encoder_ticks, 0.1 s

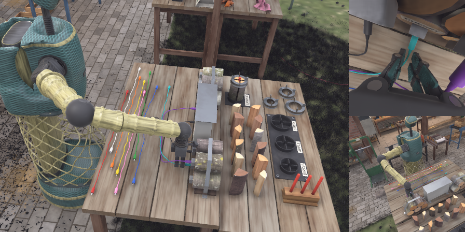R joints 122 55 35 88 -69 -65 23, 778 -517 58, 0 0 -100, -5 -100 0, 18. Torso joints 634. Base. Camera 710 -1628 1405, 2 74 -68, 100 2 5
3439,2671,2448,3052,1262,1313,2307,18,634,0,0,2048

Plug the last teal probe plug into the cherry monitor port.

3473,2679,2441,3070,1265,1292,2301,18,634,0,0,2048
